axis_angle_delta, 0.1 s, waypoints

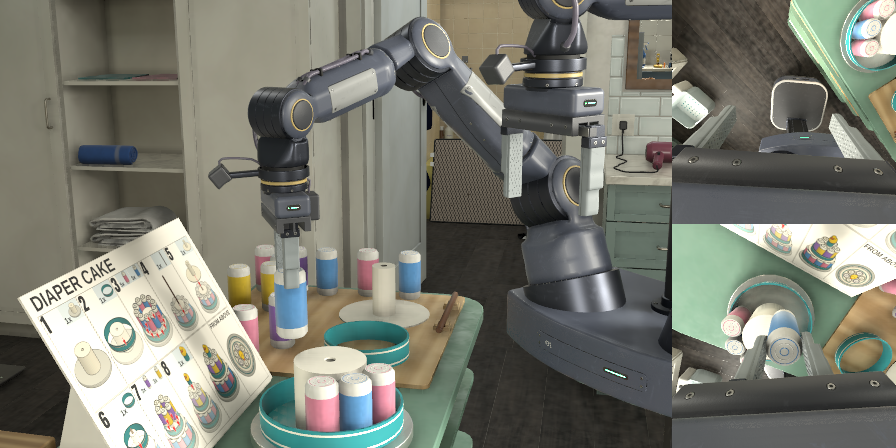R 581 -169 228, 0 0 -100, -26 -97 0, 40. L 416 162 375, 0 0 -100, 0 -100 0, 110. Base. Camera 1102 884 576, -48 -85 -23, -87 50 -2

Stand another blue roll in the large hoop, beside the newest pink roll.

right position: 3.1 5.6 -0.7; rotation: -0.01 -0.29 -0.96 0.9; gripper: 3.2
left position: 0.0 0.0 0.0
base: 0.0 0.0 0.0
